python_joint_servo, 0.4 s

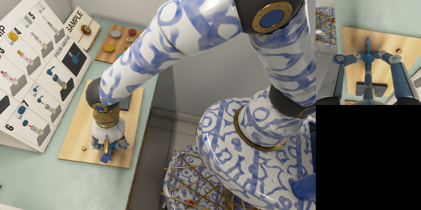R joints -33 39 -11 108 12 34 22, 468 184 35, 0 0 -100, 99 -14 0, 22, tips 0 -19 146, 17 10 146, -16 9 146. Torso joints 537. Base. Camera 310 412 653, 10 -56 -82, -93 -33 12
arm.servo_j([-0.573, 0.683, -0.186, 1.888, 0.211, 0.586, 0.388])
arm.gripper.move(0.022)
arm.move_thumb(0.000, -0.019, 0.146)
arm.move_index(0.017, 0.010, 0.146)
arm.move_middle(-0.016, 0.009, 0.146)
torso.move(0.537)
base.move(0.000, 0.000, 0.000)

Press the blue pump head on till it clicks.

arm.servo_j([-0.584, 0.599, -0.267, 1.884, 0.240, 0.683, 0.538])
arm.gripper.move(0.007)
arm.move_thumb(0.000, 0.000, 0.135)
arm.move_index(-0.010, -0.006, 0.127)
arm.move_middle(0.010, -0.005, 0.128)
